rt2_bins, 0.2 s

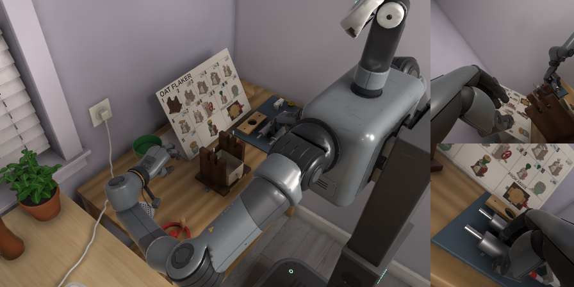R 422 -292 28, 14 1 -99, 99 7 14, 23, tips 17 28 123, 25 67 124, 6 68 124, -13 41 57. L 460 242 245, 16 -65 -74, -19 72 -67, 20, tips 17 -28 123, 25 -65 125, 6 -65 124, -13 -40 66. Base. Camera -179 725 1090, 50 -52 -69, -72 -69 0

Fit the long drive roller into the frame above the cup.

0 128 128 128 128 128 128 234 128 128 128 128 128 128 128 128 128 128 128 128 128 128 128 128 128 128 199 128 128 128 128 128 128 128 128 128 128 128 128 128 128 128
